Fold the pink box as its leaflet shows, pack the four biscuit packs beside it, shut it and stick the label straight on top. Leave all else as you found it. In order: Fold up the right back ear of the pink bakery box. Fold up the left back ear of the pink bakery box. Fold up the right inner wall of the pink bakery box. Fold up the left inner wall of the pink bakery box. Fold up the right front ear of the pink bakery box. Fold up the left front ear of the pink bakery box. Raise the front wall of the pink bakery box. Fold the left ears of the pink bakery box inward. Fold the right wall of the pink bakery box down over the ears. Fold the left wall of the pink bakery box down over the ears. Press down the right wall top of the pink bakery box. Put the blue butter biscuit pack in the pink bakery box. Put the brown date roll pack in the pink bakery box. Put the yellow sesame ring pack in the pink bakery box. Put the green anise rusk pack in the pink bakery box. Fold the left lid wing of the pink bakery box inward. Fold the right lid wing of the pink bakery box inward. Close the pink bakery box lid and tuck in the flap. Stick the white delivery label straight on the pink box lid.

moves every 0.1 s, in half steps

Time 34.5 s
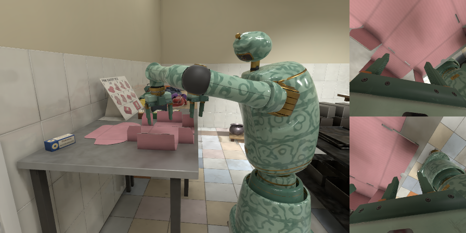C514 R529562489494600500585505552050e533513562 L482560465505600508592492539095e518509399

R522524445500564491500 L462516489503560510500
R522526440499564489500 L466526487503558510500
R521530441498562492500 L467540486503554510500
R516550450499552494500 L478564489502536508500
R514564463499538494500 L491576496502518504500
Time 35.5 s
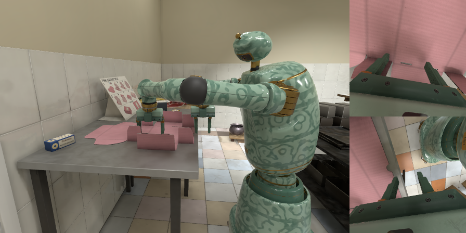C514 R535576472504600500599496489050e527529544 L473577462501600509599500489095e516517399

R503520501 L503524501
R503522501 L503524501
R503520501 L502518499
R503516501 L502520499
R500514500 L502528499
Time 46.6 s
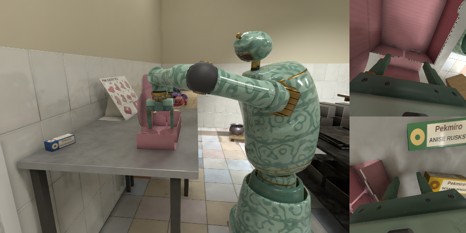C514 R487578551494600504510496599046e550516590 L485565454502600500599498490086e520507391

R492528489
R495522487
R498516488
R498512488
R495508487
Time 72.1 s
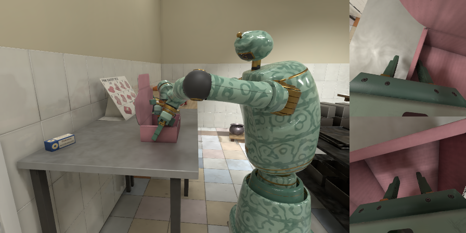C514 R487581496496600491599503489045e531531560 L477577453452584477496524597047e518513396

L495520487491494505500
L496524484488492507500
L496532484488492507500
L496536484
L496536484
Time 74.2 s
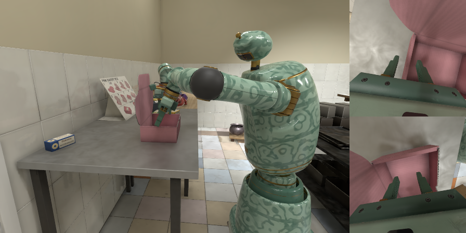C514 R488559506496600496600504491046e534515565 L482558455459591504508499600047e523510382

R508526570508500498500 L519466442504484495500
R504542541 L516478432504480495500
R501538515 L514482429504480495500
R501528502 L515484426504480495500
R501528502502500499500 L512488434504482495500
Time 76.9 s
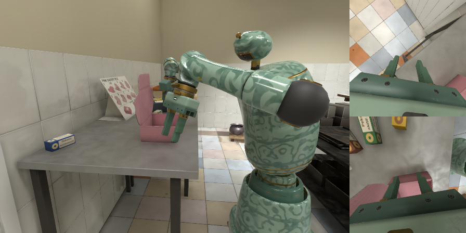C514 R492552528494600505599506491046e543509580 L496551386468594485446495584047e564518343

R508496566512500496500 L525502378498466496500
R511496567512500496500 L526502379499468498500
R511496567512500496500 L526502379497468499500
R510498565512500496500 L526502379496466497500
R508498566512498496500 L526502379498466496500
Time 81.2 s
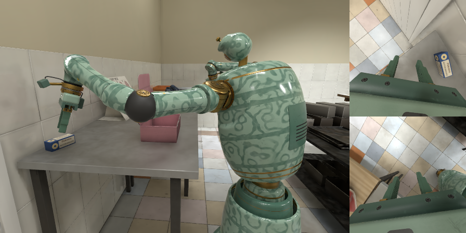C514 R579549615522595521568500427046e639502586 L402552409472594481444500583047e474527389

B507515451
B505512459
B504510468
B503507479
B501503490
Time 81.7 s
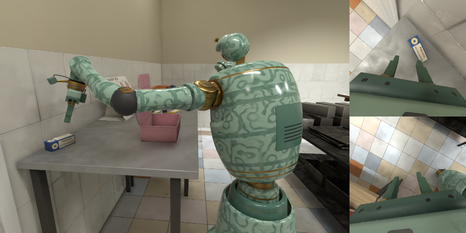C514 R598549615525595517556500417046e652502578 L391552440469594486458500591047e460527406

hold
hold
hold
hold
L502498499
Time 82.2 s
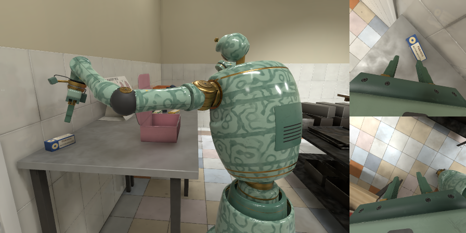C514 R599550615525595517555500417046e652502578 L390552441469594486459500591047e460527406

hold
hold
L486510503497478504529
L471520504494456506500
L464524508492448507500
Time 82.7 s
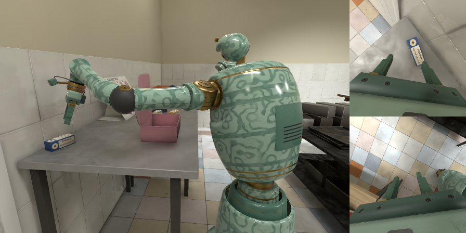C514 R599549615525595517555500417046e652502578 L388554441470593479445501583076e458525410

L464524508493448508500
L465526507493448508500
L468534508493450508500
L474560507495462507500
L484580504496476505500
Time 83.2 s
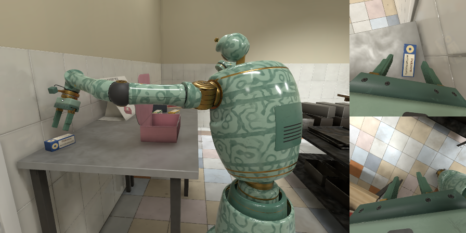C514 R599550615525595517555500417046e652502578 L379562443477590463416501553076e452523426

L493572499499488503500
L498550501501496502500
L502524499
hold
hold
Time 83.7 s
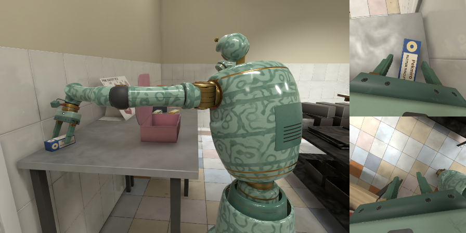C514 R599550615525595517555500417046e652502578 L378576444479589460411500546076e452526428

L500498500
L500498500500500500461
hold
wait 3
L500500500500500500494
hold
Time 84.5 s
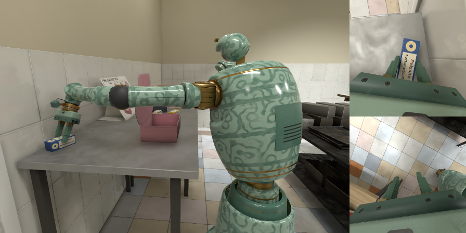C514 R599550615525595517555500417046e652502578 L378576444479589460411500546041e452526428

hold
L505460497500502500500
L510422497500506500500
L517416493500516500500
L520434491500526500500
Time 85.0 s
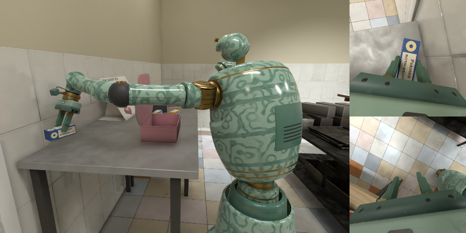C514 R599550615525595517555500417046e652502578 L380562443475589462416500554041e453523425

L519454490500532500500
L519468490500532500500
L518480491500526500500
L513490495499520498500
L508496498499514498500
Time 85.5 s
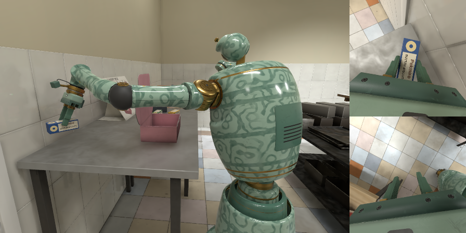C514 R599549615525595517555500417046e652502578 L384556441467589468430500572041e456524414

L504496500500508500500
hold
hold
L500498500500500500500
hold
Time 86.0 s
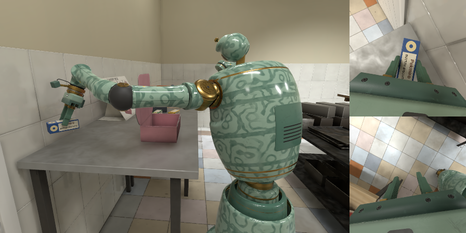C514 R599550615525595517555500417046e652502578 L384556441467589469433500574041e457524413

hold
L502498499
hold
B500500501
B500498506
B500495515
B500492524
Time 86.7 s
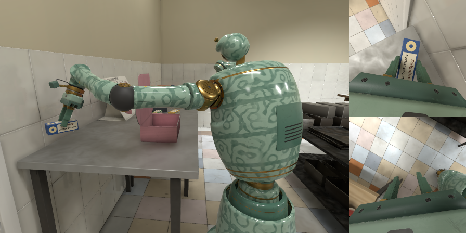C514 R595550616525595518558500418046e650502580 L386556436468589468430500572041e458524410

B499490533
B499488541
B500485549
B500482557
B499481563
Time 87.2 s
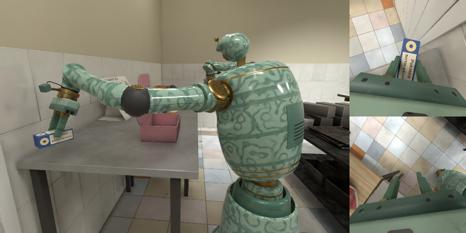C514 R572550617521595522571500430046e634502590 L398556403474589463419500559041e472524392

B499479569
B500477574
B500476578
B500475580
B500475582
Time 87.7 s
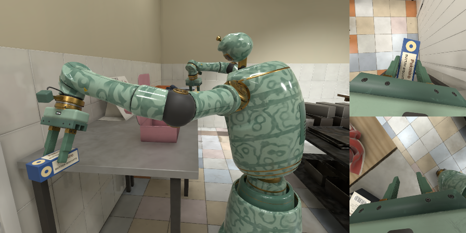C514 R535549610515595527588500453046e603502601 L429556355485589457406500533041e502524367

B500475583
B500474583
B500474582
B500476580
B500477577
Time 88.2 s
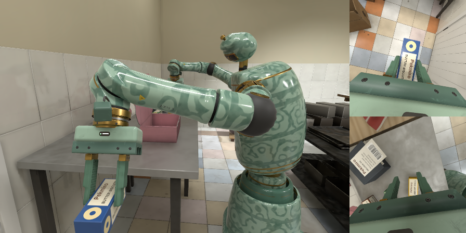C514 R500550591506595530598500481046e567502604 L475556316498589455400500504041e542524349

B500478573
B500479568
B500481561
B499483555
B499485548
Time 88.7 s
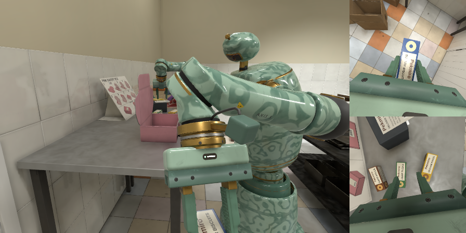C514 R480550572499595531600500503046e539502598 L513556298508589455402500482041e576524345

B500488540
B500490531
B499493522
B499496513
hold
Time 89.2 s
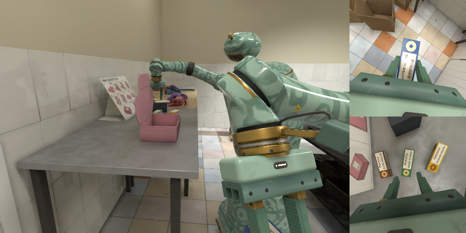C514 R471549561496595530599500513046e528502593 L534556293513589457404500472041e591524345

hold
hold
hold
L494500510501510502500
L484502520504520503500
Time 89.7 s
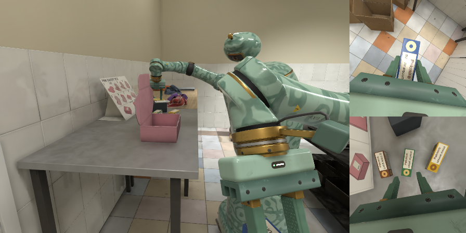C514 R471550561496595530599500513046e528502593 L533556294510589456403500477041e592524345

L482500526504524503500
L485500526504524503500
L485500526504526503500
L476502536505538504500
L463504554506552506500
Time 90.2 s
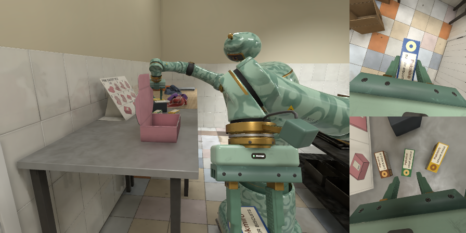C514 R471550561496595530599500513046e528502593 L526557302495591459400498506041e595527345

L455502572508562507500
L450500584507564505500
L448496594505560504500
L445492605502556504500
L443488613499550503500
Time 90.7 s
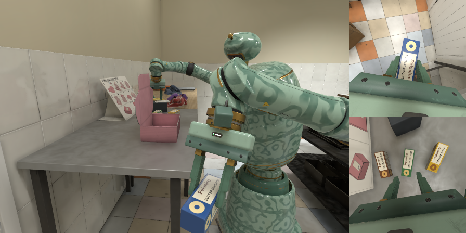C514 R471549561496595530599500513046e528502593 L512556327473592471418494557041e597529345

L444486614496542502500
L445484614496538502500
L447484613496538502500
L450484613496536502500
L452486614496534502500
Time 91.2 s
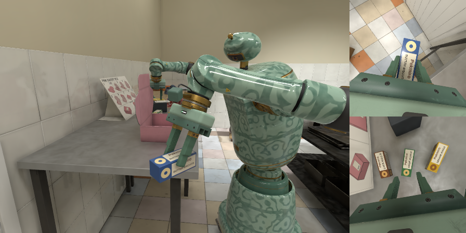C514 R471549561496595530599500513046e528502593 L499553354464590477440496580041e587520346

L455488615496532502500
L458490616496532502500
L463490617498530501500
L470492616497528499500
L474492616498526501500
